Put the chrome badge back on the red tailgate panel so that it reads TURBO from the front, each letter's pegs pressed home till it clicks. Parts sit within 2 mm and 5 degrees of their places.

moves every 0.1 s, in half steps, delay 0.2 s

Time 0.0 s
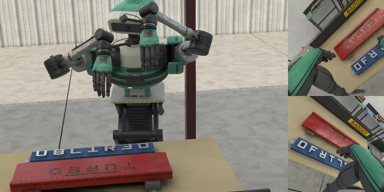C519 R460644701500600501496501400096t515488623i521606624m504606625r487607622l472604602e397635766 L499619696500600501504499600096t515512623i521394624m504394625r487393622l472396602e560613762

hold
B501500500
B504499501
R500500500 B509497503
L499500498 B514495505
B519494506
B523493507
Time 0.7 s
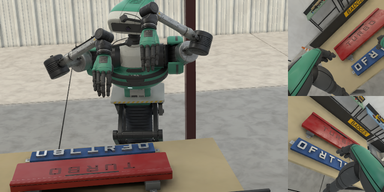C519 R460643700500600500496500400096t515488623i521606624m504606625r487607622l472604602e397635763 L499618694500600501504499600096t515512623i521394624m504394625r487393622l472396602e559613760

B526492509
B529491510
B532490511
B535490511
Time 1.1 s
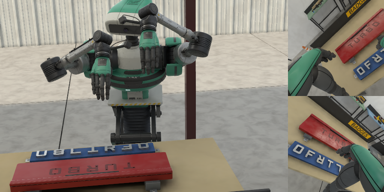C519 R460644689500600501499501400096t515488623i521606624m504606625r487607622l472604602e395635750 L499618685500600501502499600096t515512623i521394624m504394625r487393622l472396602e558613751

B537489512
B539489513
B539488513
B539488513
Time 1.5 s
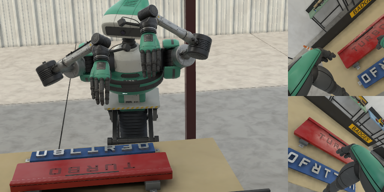C519 R460644674500600501502501400096t515488623i521606624m504606625r487607622l472604602e393635733 L499618671500600501498499600096t515512623i521394624m504394625r487393622l472396602e556613739

B539488513
B538489513
B536489512
B534490511
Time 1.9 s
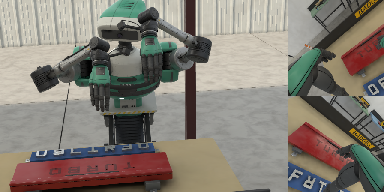C519 R461644657500600501506501400096t515488623i521606624m504606625r487607622l472604602e392635713 L500618656500600501495499600096t515512623i521394624m504394625r487393622l472396602e555613726

B532490510
B528491509
B524492508
B520494507
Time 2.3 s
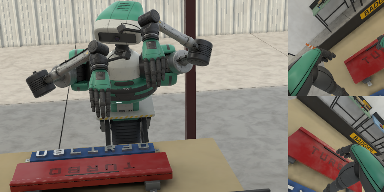C519 R462644644500600501508501400096t515488623i521606624m504606625r487607622l472604602e392635701 L502618644500600501492499600096t515512623i521394624m504394625r487393622l472396602e554613717

B517495506
B512497504
B507498502
hold
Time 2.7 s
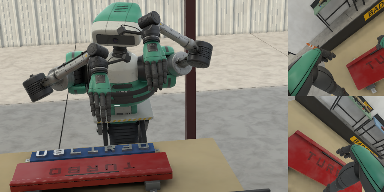C519 R463644635500600501510501401096t515488623i521606624m504606625r487607622l472604602e392635691 L503619636500600501490499599096t515512623i521394624m504394625r487393622l472396602e553613710

hold
hold
hold
hold
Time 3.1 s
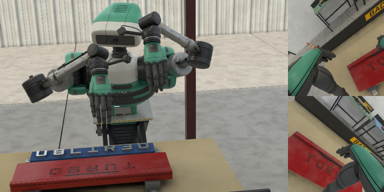C519 R464644634500600501511501401096t515488623i521606624m504606625r487607622l472604602e392635689 L503618634500600501489499599096t515512623i521394624m504394625r487393622l472396602e553613709

hold
hold
hold
hold
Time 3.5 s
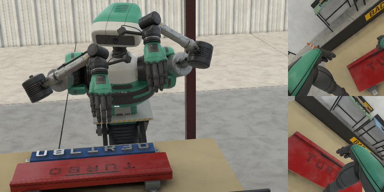C519 R464644633500600501511501401096t515488623i521606624m504606625r487607622l472604602e392635689 L503619634500600501489499599096t515512623i521394624m504394625r487393622l472396602e553613709

Rr500497501
Ri501500500m501500500r500476499l501488505
Ri502500500m502500500r501442481l505457504
Ri502500500r502441455l507438480
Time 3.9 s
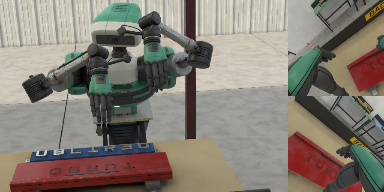C519 R464644634500600501511501401096t515488623i521606624m504606625r487604622l472604603e392635689 L503618634500600501489499599096t515512623i521394624m504394625r487393622l472396602e553613709

Rr503464451l505451456
Rl503480459
hold
Rl500501492
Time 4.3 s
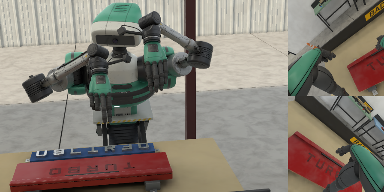C519 R464644634500600501511501401096t515488623i523605624m506606625r490540581l478540584e392635689 L503618634500600501489499599096t515512623i521394624m504394625r487393622l472396602e553613709

R501502504500502500500t500504501i500493501m500496500r500501495 L504500503
R499508510500510500500t500509501i500488501m500491500r500501496l500500497 L515500510
R499516520500522500500t500511501i501486501m500488500 L531498522
R500524532500534500500t500513500i501488500m500488500e500496500 L551498535
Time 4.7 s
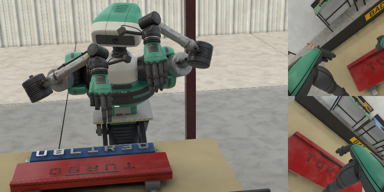C519 R464644634500600501510501401096t515489623i523603625m506605625r490540569l479539561e392635689 L503618634500600501489499599096t515512623i521394624m504394625r487393622l472396602e554613709

R500532544500544500500t500512500i500489500m500488500e498480502 L569498547
R499540551500554500500t500512500i500490500m501488500e499466504 L582500556
R499544555502558500500t500506500i500496500m501489500e505456505 L587498559
R499548555502560500500t500505500i500496500m500495500e515452504 L589500561
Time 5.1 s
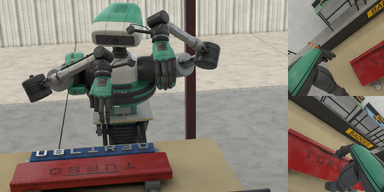C519 R463649640500600500488500401069t515504624i524586626m506590625r490540566l479539560e391634689 L512619641500600501489499599096t515512623i521394624m504394625r487393622l472396602e563615713

R499546553500560500500t500504500i500498500m500497500e519454504 L589498561
R497550553502562500500t500506500i500496500m500498500r500500499e526462500 L589500561
R499548551502562500500t500499500i500499500m500499500e533456502 L589496559
R499550551502562500500t500501500e535456505 L589500561e552520570
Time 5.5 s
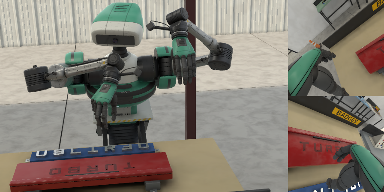C519 R463660652500600500445500417052t515513624i524579626m506580625r490540566l479539560e394624690 L533619654500600501489499599096t515512623i521394624m504394625r487393622l472396602e581621727

R499550551502560500500i500501500e537460505 L589498561
R499550551502560500500t500501500e539464505 L589496563
R498556547502560500500e539474503 L587502561
R499552536500556500500e537474505 L582502554
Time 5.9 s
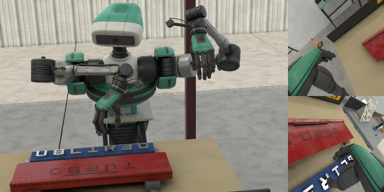C519 R462670662500600500415500447050t515514624i524579626m506579625r490540566l479539560e402615691 L551618667500600501490499599096t515512623i521394624m504394625r487393622l472396602e591625742

R500546526500548500500e533476506 L571500545
R498538518502536500500e529480506 L553498535
R499524510502524500500e519484506 L534496526
R499514504502512500500e513490504 L516500512
